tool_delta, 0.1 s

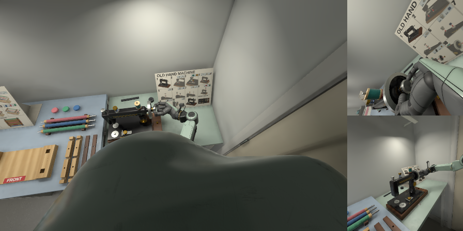R -134 776 451, -99 1 -14, -12 46 88, 28, tips 22 24 129, 22 89 130, 8 52 89, -13 49 79. Base. Camera 982, 0 88 47, 100 0 0

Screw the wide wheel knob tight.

R500502500500500471501t500499500i500500500m500500500r500500501
